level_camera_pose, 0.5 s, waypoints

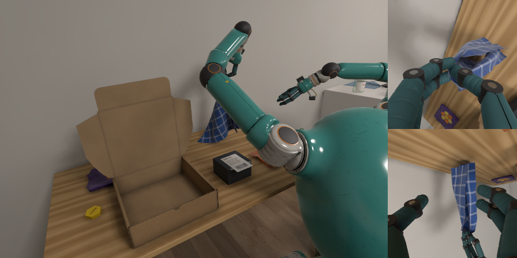R 409 329 1068, -78 56 28, -34 0 -94, 70, tips 0 -44 146, 12 43 146, -12 43 146. L 141 200 1113, -27 85 45, 63 51 -59, 0, tips 0 4 145, 12 -4 147, -12 -7 146. Base. Camera 1362, -3 39 92, 100 9 0
R602582517422556528466500406070t500500500i500500500m500500500 L535550528473585545563551441000t500500500i500500500m500500500 B500500500

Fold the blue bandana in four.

L540534522469578555556562444000t500472482i500524487m500520490
